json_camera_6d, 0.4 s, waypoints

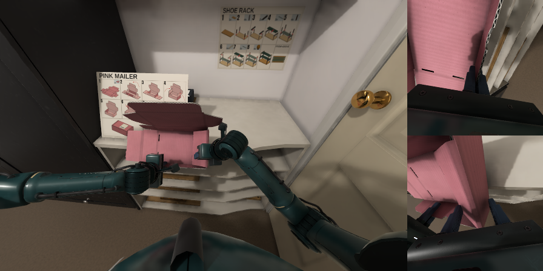R 2 84 547, -37 29 88, 93 7 37, 57. L -169 124 577, 5 2 100, -4 100 -2, 3. Base. Head -5 40. Camera 1198, 0 -77 -64
{"right": {"position": [0.002, 0.084, 0.547], "rotation": [-0.046, -0.955, 0.292, 0.927, 0.068, 0.368], "gripper": 0.057}, "left": {"position": [-0.169, 0.124, 0.577], "rotation": [0.998, 0.038, -0.054, -0.039, 0.999, -0.021], "gripper": 0.003}, "base": [0.000, 0.000, 0.000], "head": [-0.080, 0.697]}

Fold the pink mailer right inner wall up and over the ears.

{"right": {"position": [0.010, 0.075, 0.560], "rotation": [0.038, -0.982, 0.185, 0.998, 0.047, 0.040], "gripper": 0.028}, "left": {"position": [-0.168, 0.126, 0.578], "rotation": [0.997, 0.046, -0.062, -0.047, 0.999, -0.027], "gripper": 0.000}, "base": [0.000, 0.000, 0.000], "head": [-0.080, 0.697]}
